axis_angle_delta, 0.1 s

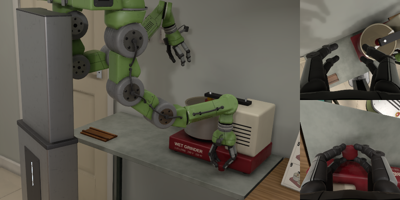R 525 -261 48, 0 0 -100, -48 88 0, 17, tips 20 -16 146, 18 17 146, -18 16 145, -18 -16 145. L 612 128 400, 42 -5 -91, -13 -99 0, 58, tips 19 37 146, 18 -38 147, -18 -37 147, -18 37 147. Base. Camera -639 -1288 784, 58 76 -30, 80 -60 3

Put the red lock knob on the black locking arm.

right position: 0.0 -0.5 3.7; rotation: -0.14 -0.81 0.56 3.6; gripper: 0.2; thumb: -0.1 2.5 -1.3; index: 0.0 -3.6 -2.0; middle: 0.0 -3.4 -1.9; ring: 0.0 3.3 -1.8
left position: 0.0 0.0 0.0; gripper: 5.8; thumb: 0.0 0.1 0.0; index: 0.0 0.0 0.0; middle: 0.0 0.0 0.0; ring: 0.0 0.0 0.0
